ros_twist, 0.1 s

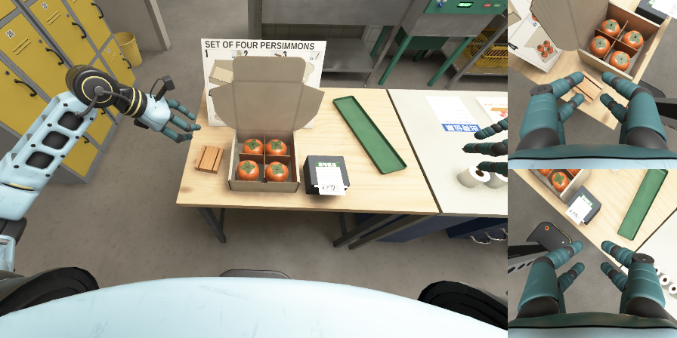R 331 -371 364, 31 23 -92, 68 -73 4, 24, tips 19 -20 131, 19 20 131, -19 20 131, -19 -20 131. L 499 189 216, 30 -54 -79, -87 -49 0, 23, tips 19 20 131, 19 -19 131, -19 -20 131, -19 20 131. Base. Camera 120 2 635, 51 2 -86, 3 -100 0

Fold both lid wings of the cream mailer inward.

right_twist: {linear: {x: 0.013, y: 0.008, z: -0.007}, angular: {x: 0.00, y: -0.04, z: 0.04}}
right_gripper: {position: 0.024}
right_thumb: {thumb_x: 0.000, thumb_y: 0.000, thumb_z: 0.000}
right_index: {index_x: 0.000, index_y: 0.000, index_z: 0.000}
right_middle: {middle_x: 0.000, middle_y: 0.000, middle_z: 0.000}
right_ring: {ring_x: 0.000, ring_y: 0.000, ring_z: 0.000}
left_twist: {linear: {x: 0.000, y: 0.000, z: 0.000}, angular: {x: 0.00, y: 0.00, z: 0.00}}
left_gripper: {position: 0.024}
left_thumb: {thumb_x: 0.000, thumb_y: 0.000, thumb_z: 0.000}
left_index: {index_x: 0.000, index_y: 0.000, index_z: 0.000}
left_middle: {middle_x: 0.000, middle_y: 0.000, middle_z: 0.000}
left_ring: {ring_x: 0.000, ring_y: 0.000, ring_z: 0.000}
cmd_vel: {linear: {x: 0.000, y: 0.000}, angular: {z: 0.00}}
